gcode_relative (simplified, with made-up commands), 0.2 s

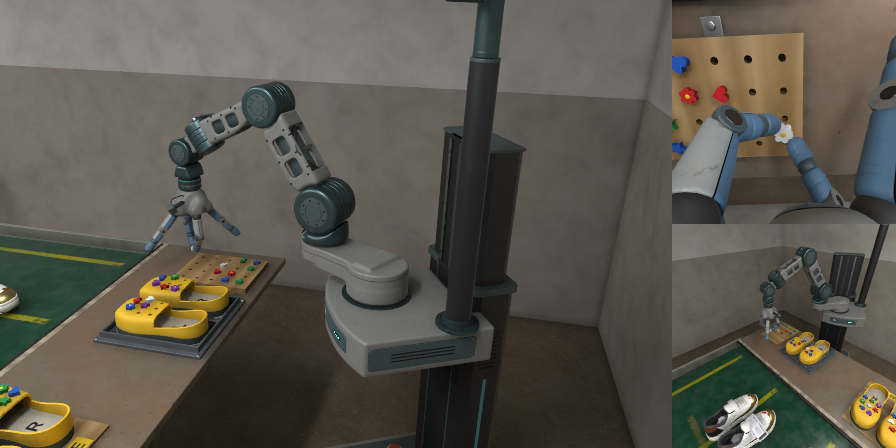R 448 -407 63, 0 0 -100, 25 -97 0, 16, tips 0 -18 157, 120 0 142, 0 18 157, -120 0 142. Base. Camera 451 1114 722, -24 -90 -37, -97 25 2

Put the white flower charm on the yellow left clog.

G91 G1 X12.7 Y40.8 Z21.8 A-0.1 B-0.2 C-5.7 S13.5
